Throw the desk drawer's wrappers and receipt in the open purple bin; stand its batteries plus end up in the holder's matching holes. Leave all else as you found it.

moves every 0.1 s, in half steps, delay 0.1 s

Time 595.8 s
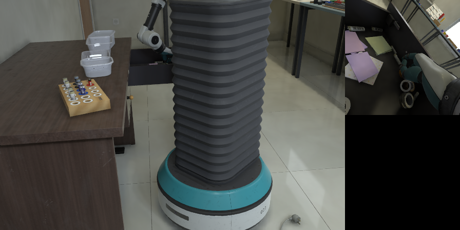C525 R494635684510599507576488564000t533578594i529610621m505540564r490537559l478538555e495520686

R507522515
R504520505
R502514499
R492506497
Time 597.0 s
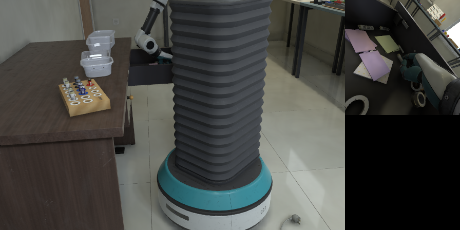C525 R488638685510599508576487564000t533578594i529610621m505540564r490537559l478538555e493525682

R499472498
R501466497i500500499
R501464497i500502499
R501474497
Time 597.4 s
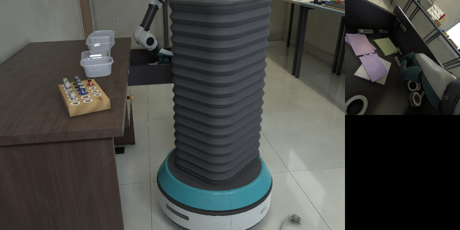C525 R488633685509599508576488564000t533578594i529608621m505540564r490537559l478538555e491519685

hold
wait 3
Rt500498502i499500500
Rt499485515i495499501m500501501
Rt494453531i491498502m501502505r500500501
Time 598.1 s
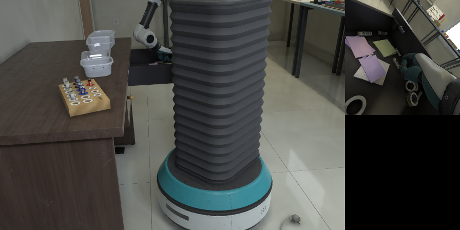C525 R488632685509599508576488564000t532574599i528610621m505540565r490537559l478538555e490518686

Rt488427527i490496502m501502507r500502505l501500502
Rt487436514i492496502r500501505l501501503
Rt488454499i495498501m500502505
Rt493477495r500500502
